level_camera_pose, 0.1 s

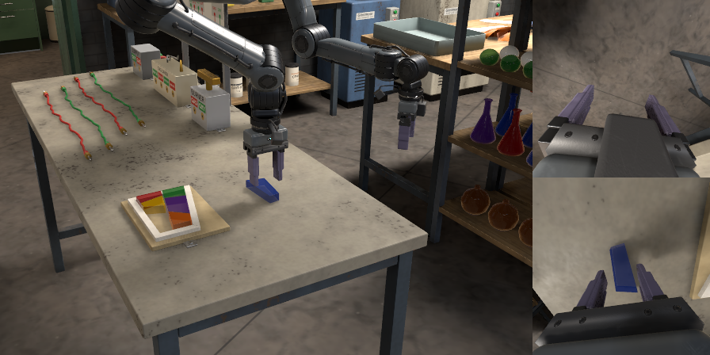R -6 626 1326, 0 100 0, -88 0 -47, 53. L 402 664 1658, 0 100 0, -36 0 -93, 94. Base. Camera 674, 0 43 90, 100 1 0
R499657581500600500412500453053 L600666664500600500464500407094 B500500500

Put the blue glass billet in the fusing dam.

R498657581500600500412500453053
